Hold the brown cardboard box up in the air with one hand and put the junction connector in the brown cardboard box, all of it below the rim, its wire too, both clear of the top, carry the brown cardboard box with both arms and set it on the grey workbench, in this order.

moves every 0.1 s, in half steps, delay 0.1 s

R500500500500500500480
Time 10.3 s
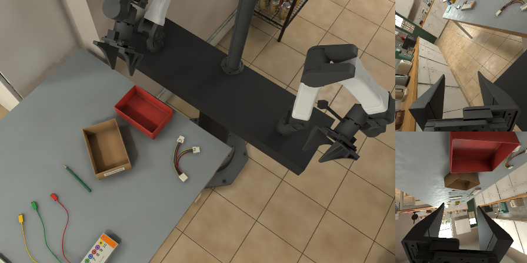C565 R445733408474556421586476455075 L593734337444549433469562572075

R505504494502496501500
R513508482506492502500
R527516458511482506500
R543522430516470509500
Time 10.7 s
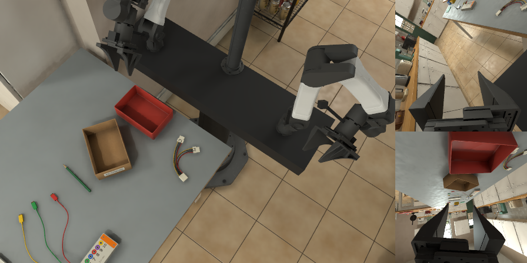C565 R447735407477558422587476457055 L593734337444549433469562572075

R556530400520458513500
R569536376524448518500
R578538358523440523500
R584540350522434524500
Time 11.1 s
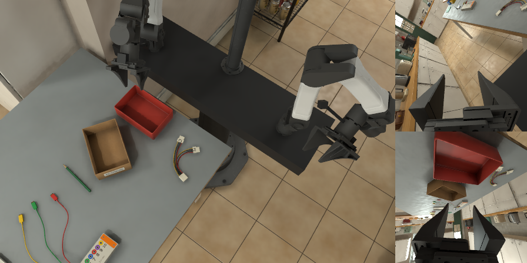C565 R457741394492569428595484474055 L593734337444549433469562572075

R583542347520432523500
R584546350520428523500
R586548354520426520500
R590550362523422520500
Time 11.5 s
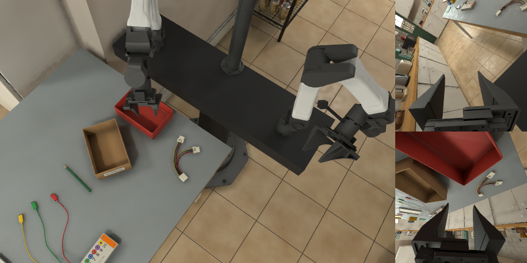C565 R470748371508577437600494505055 L593734337444549433469562572075

R592552372525418519500
R592558382528416519500
R586564400531416519500
R577572418531420519500
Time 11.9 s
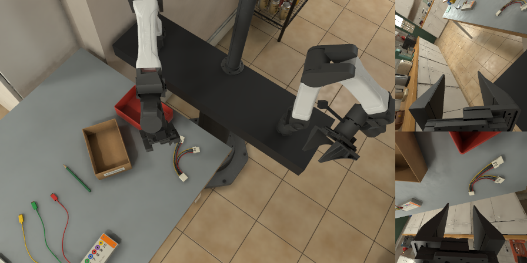C565 R484754346521583448592501540055 L593734337444549433469562572075

R562588449531434516500
R544602475526452512500
R526604499
R513588510
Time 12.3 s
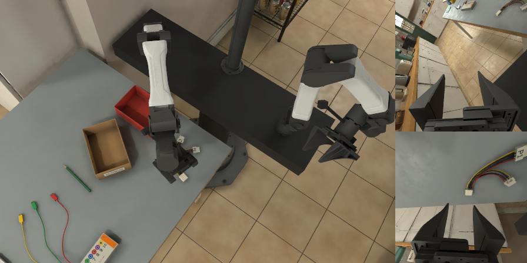C565 R494766333528589463576503565055 L593734337444549433469562572075

R506560505
hold
hold
hold
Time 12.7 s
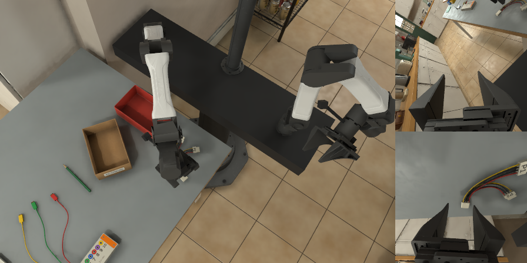C565 R494775335528591470573500568055 L593734337444549433469562572075

R505504494498498499500
R512506494
R523508493
R532514491498496499500
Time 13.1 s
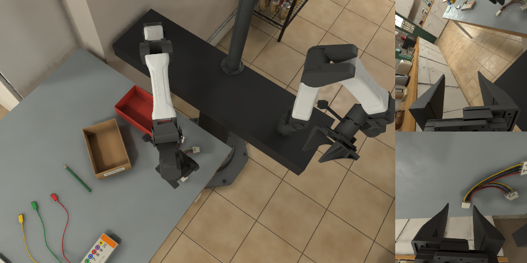C565 R495775334528591469573500568055 L593734337444549433469562572075

R539522492501496498500
R532532494
R522536494
R512536497
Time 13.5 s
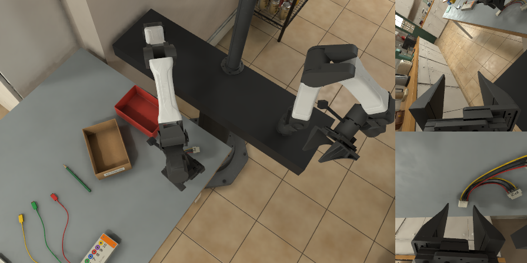C565 R500778333529591470571500570055 L593734337444549433469562572075

R506532495
R505526494
hold
hold
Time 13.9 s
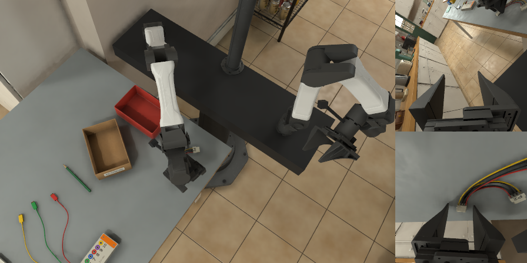C565 R501782333529591471571500570055 L593734337444549433469562572075

R502514494498500499460
R502516494498500499460
R506516499500500497460
R508516503502500497477
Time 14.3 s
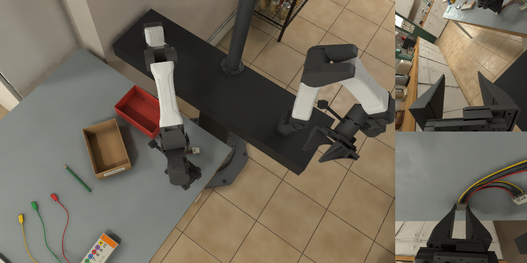C565 R500782332528591469572502570023 L593734337444549433469562572075

hold
R508514503 L497500500500500500460
R508504506 L487500500495504496460
R506488505 L469502501490512493461
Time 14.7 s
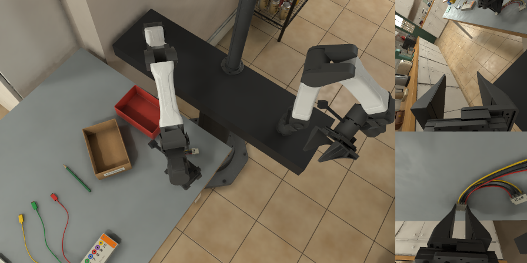C565 R500782332528591469572502570022 L593734337444549434469562572060

R505464506 L435504503479524481500
R498436509501506498500 L399508504466536472500
R483408515503522500500 L369510504455546463500
R466384522502540501500 L352516506444554455500
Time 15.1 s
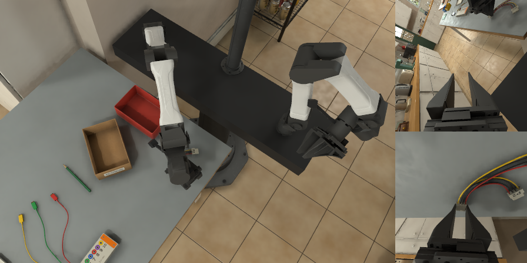C565 R500777331529590468572502569022 L582735338439549437482568571032

R449370524500558503500 L350520502439558451500
R434368530501570506500 L353512489437554457500
R422372536501578506500 L351500475441550465500
R416378544502582507500 L353488456440540470500
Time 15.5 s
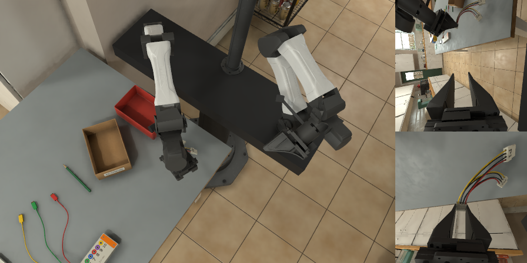C565 R494758333521589460586503552022 L556741346428551452529584546032

R407386550501584506500 L347480437435530470500
R398394555501584506500 L340480426427524470500
R387402560501586506500 L333484426422526471500
R380412562502584504500 L328482429418530473500
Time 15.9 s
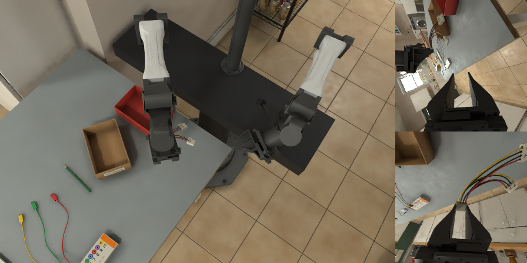C565 R481740338503588453598505517022 L533744349423556469555583513032

R375428566504582505500 L326480438418536473500
R370440569502580504500 L326482451419544471500
R366452574501580506500 L328488462421550468500
R360462575501578506500 L329498473425556463500
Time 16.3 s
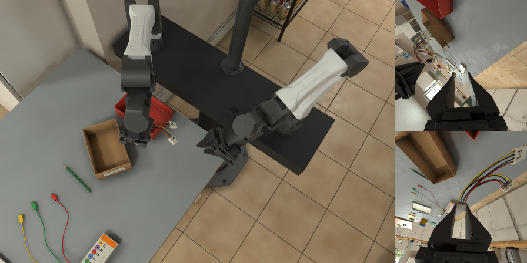C565 R463729346485588454598507480022 L507744344424557469565571473032

R357470572498576506500 L333508478429560458500
R354478570498574506500 L337518486431562455500
R352486569498572506500 L348530492432562451500
R352490569496572505500 L361542497436562446500
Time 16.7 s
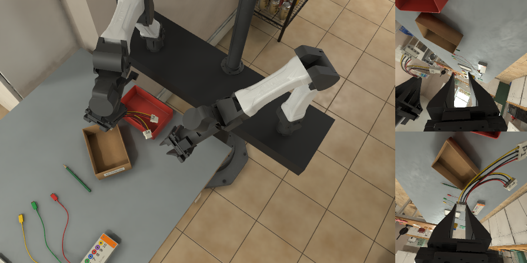C565 R442724356467587462584509447022 L479742343424559472560546435032

R355492568496570505500 L382552496437560444500
R359494566496568505500 L405560493443556446500
R370496562496564505500 L434580490457542455500
R384498557496560505500 L457594487471528465500
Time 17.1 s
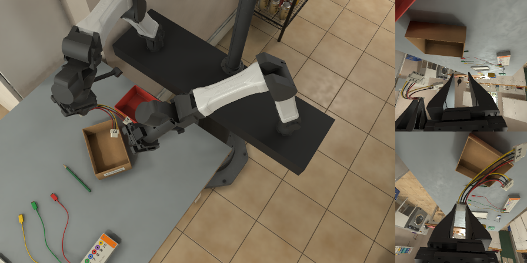C565 R420724366455585474562509422022 L456747343428565474545514412032

R409502547498548503500 L478592489
R436504534499536502500 L487576490
R464502521 L492544491
R482502511
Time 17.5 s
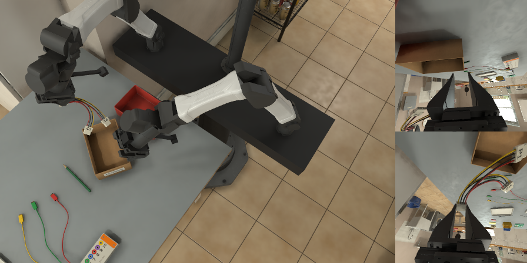C565 R406723372449584483542508410022 L452760342435572475538502407032

R492502507502508501500
hold
R499502504502504501500
hold
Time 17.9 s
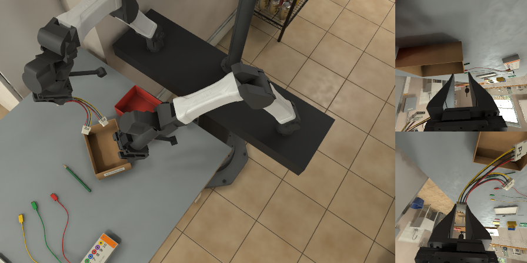C565 R404723373448584485539508408022 L452762342435572475537501407032

hold
L489506492
L481514488499500502500
L469528481
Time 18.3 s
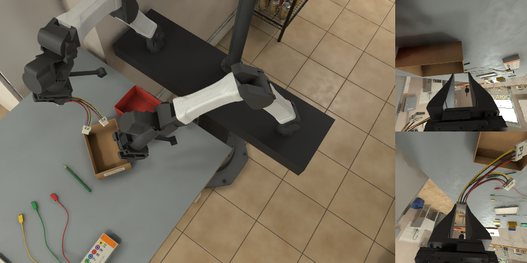C565 R404724373448584485539508408022 L451762342435572475537501407032

L458538476502498501500
R499500502 L454544475
L459548479
L465548486
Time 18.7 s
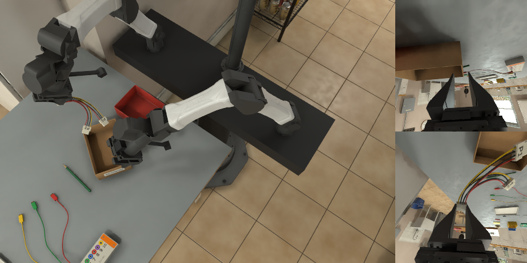C565 R404724373448584485539508408022 L446767338435572474539501408032

L470548490
L473542492
L476532495500502503500
L481520495
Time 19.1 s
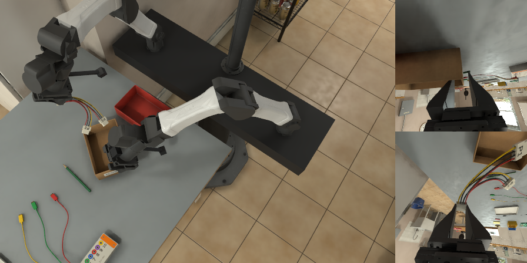C565 R404723373448584485539508408022 L443775337436573474539501408032

hold
hold
L493500500500502503468
hold
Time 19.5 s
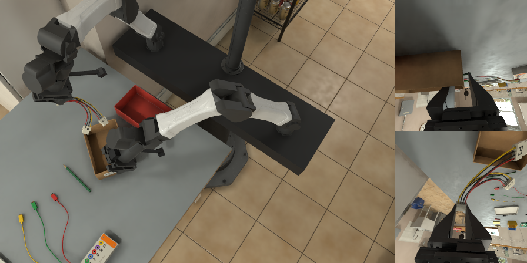C565 R404723373448584485539508408022 L441777337436573474539502408028

hold
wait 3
L496490499
L496476499500500503500
L500454503500492503500
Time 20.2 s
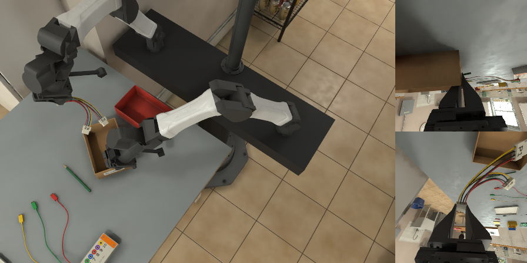C565 R404723373448584485539508408022 L441776337436572475539502408002

L511434508499482502500
L522420517498466503500
L533420523498450506500
L541436526499440504500
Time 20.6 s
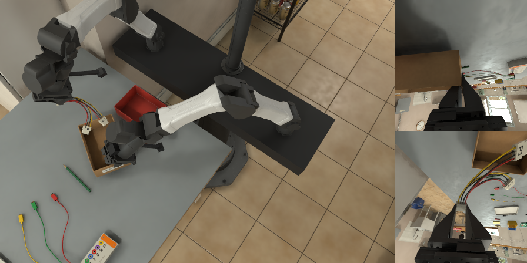C565 R404723373448584485539508408022 L441767338436570470544502410002

L544456521499436504500
L539470515499442502500
L532482507499454502500
L526490499
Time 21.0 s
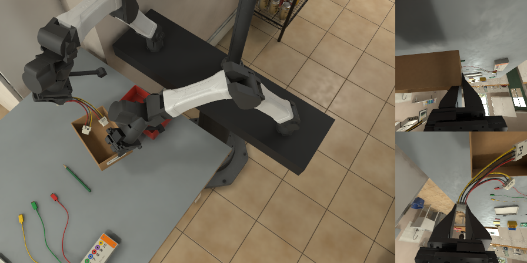C565 R404723373448584485539508408022 L446760343443569455564503423002

L518492496
hold
hold
R502508504502504501500
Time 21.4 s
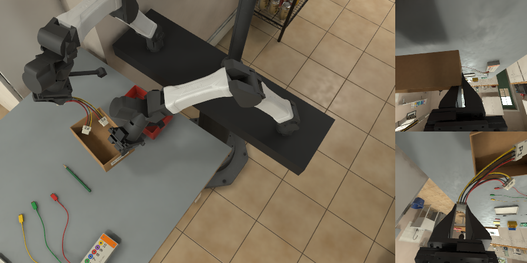C565 R404723373448584485539508408022 L448760343447569450570503429002

R505516504502508501500 L504494498500494500500
R508532503503514502500
R506540499502518504500 L502494497
R502550497499518504500
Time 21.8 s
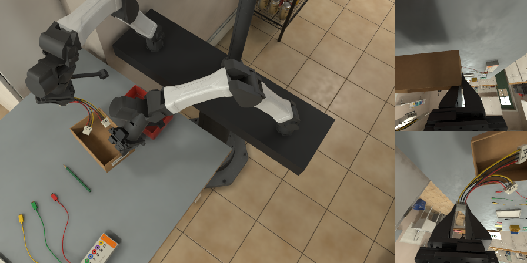C565 R406727374448585489537510408022 L448760343448569450571503430002

R498558493
R494564491
R490562487492506507500
R488552483
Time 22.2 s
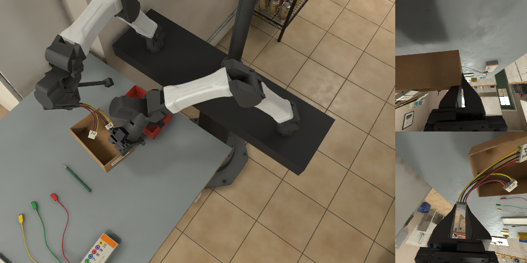C565 R407737375448586495532514406022 L448760343448569449571502430002

R487536480
R487518480
hold
hold
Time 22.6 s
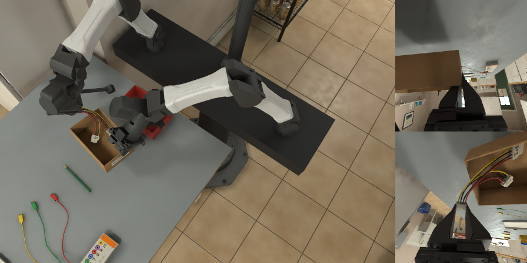C565 R406744374447585494531513406022 L448760343448569449571502430002

hold
R495494494
hold
hold
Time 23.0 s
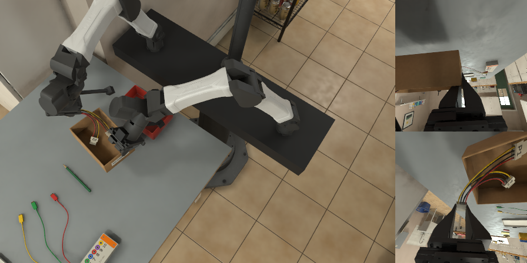C565 R406744373447584493531512406022 L448760343448569449571502430002

hold
hold
hold
R504498488496500502500
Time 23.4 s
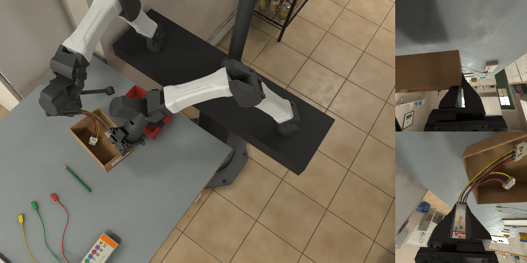C565 R406744373447584493531512406022 L448760343448569449571502430002

R514502475
R529508459492496501500
R540516445490494500500
R547526438490494500500
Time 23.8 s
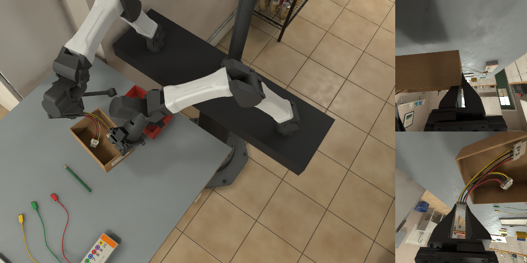C565 R409744370447584491533511406022 L448760343448569449571502430002

R547534435487494500500
R536542447484496505500
R520550460480498510500
R506556472478500516500
